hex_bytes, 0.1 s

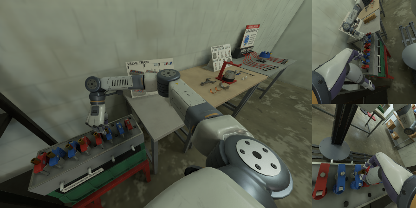R -250 434 312, 0 100 1, 2 1 -100, 3, tips 14 34 124, 16 59 125, 7 44 65, -10 41 57, -21 40 52. L -449 234 9, 0 100 1, -50 1 -87, 96, tips 15 12 123, 21 -106 124, 4 -106 125, -13 -107 122, -28 -104 102. Base. Head -40 40. Camera 554, 0 64 76, 100 0 0

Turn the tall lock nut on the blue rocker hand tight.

80080080080780AA75FFF8008008008008008008018077F48018067F3800800800800800800800800800000800800800800800800800800800800800800800800800800800800800800
